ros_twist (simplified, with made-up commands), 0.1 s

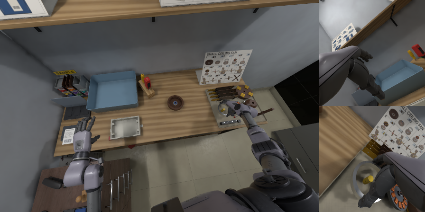R 376 -668 52, 0 -1 -100, 99 -17 0, 96, tips 16 -16 121, 27 111 121, 5 111 123, -16 106 122, -39 99 105. L 448 281 328, 70 -12 -71, -70 12 -71, 96, tips 15 12 123, 26 -105 124, 5 -106 125, -16 -106 122, -40 -102 103. Base. Head -18 66. Camera 216 -18 914, 39 -13 -91, -31 -95 0

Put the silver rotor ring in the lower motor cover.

right_twist: {linear: {x: 0.063, y: 0.118, z: 0.110}, angular: {x: -0.01, y: 0.02, z: -0.09}}
right_gripper: {position: 0.096}
right_thumb: {thumb_x: 0.000, thumb_y: 0.000, thumb_z: 0.000}
right_index: {index_x: 0.000, index_y: 0.000, index_z: 0.000}
right_middle: {middle_x: 0.000, middle_y: 0.000, middle_z: 0.000}
right_ring: {ring_x: 0.000, ring_y: 0.000, ring_z: 0.000}
right_little: {little_x: 0.000, little_y: 0.000, little_z: 0.000}
left_twist: {linear: {x: 0.000, y: 0.000, z: 0.000}, angular: {x: 0.00, y: 0.00, z: 0.00}}
left_gripper: {position: 0.096}
left_thumb: {thumb_x: 0.000, thumb_y: 0.000, thumb_z: 0.000}
left_index: {index_x: 0.000, index_y: 0.000, index_z: 0.000}
left_middle: {middle_x: 0.000, middle_y: 0.000, middle_z: 0.000}
left_ring: {ring_x: 0.000, ring_y: 0.000, ring_z: 0.000}
left_little: {little_x: 0.000, little_y: 0.000, little_z: 0.000}
cmd_vel: {linear: {x: 0.000, y: 0.000}, angular: {z: 0.00}}
head: {pan: 0.00, tilt: 0.00}
